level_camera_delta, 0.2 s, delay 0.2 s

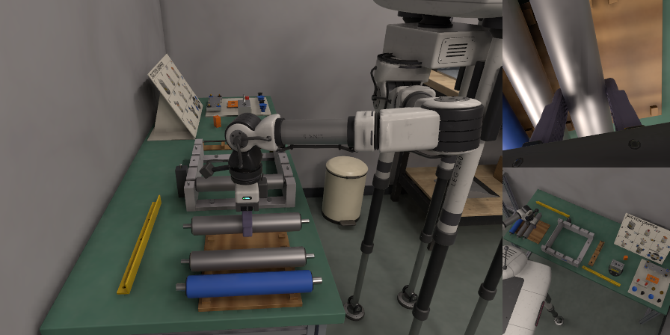R -16 483 633, 0 100 0, -5 0 100, 42. Base. Camera 553, -1 47 88, 100 1 0

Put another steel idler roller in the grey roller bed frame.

R497434537500500500490 B500500500
